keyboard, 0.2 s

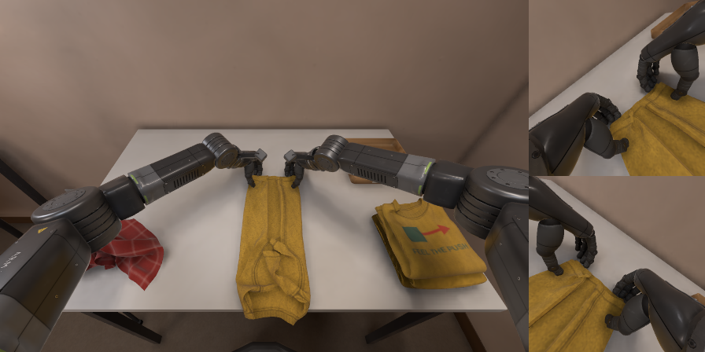R 90 549 515, -20 98 -4, -23 0 97, 40, tips 15 19 124, 21 74 126, 3 74 125, -13 75 122, -27 77 109. L -30 549 520, 20 98 -6, -29 0 -96, 41, tips 15 -19 125, 21 -75 126, 4 -75 125, -13 -75 121, -27 -77 109. Base. Head 0 42. Camera 1348, 0 72 69, 100 0 0

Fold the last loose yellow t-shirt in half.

R> x9 thumb 0 5 0 index 0 -6 0 middle 1 -5 0 ring 0 -6 0 little 0 -4 0 L> x10 thumb 0 -6 1 index 0 7 0 middle 0 5 0 ring 0 4 -1 little 0 6 0
